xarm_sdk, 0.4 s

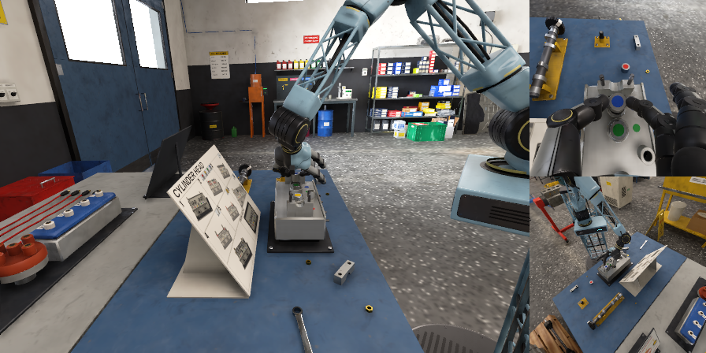R 640 174 158, 33 -63 -70, -87 -49 3, 26, tips 0 -26 176, 30 95 176, 0 24 178, -30 95 176. Base. Camera 149 944 465, 60 -73 -33, -78 -62 -3
arm.set_servo_cartesian([639.9, 174.5, 157.8, 177.3, -45.7, -58.6])
arm.set_gripper_position(148)
arm.move_thumb(0.0, -26.2, 175.5)
arm.move_index(30.3, 95.0, 176.4)
arm.move_middle(0.0, 23.5, 177.7)
arm.move_ring(-30.3, 94.9, 176.4)
base.move(0.0, 0.0, 0.0)

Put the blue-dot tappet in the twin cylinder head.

arm.set_servo_cartesian([639.1, 176.1, 143.8, 177.3, -45.7, -58.5])
arm.set_gripper_position(67)
arm.move_thumb(0.0, -17.7, 173.2)
arm.move_index(30.3, 94.6, 176.5)
arm.move_middle(0.0, 9.6, 173.3)
arm.move_ring(-30.3, 94.6, 176.6)
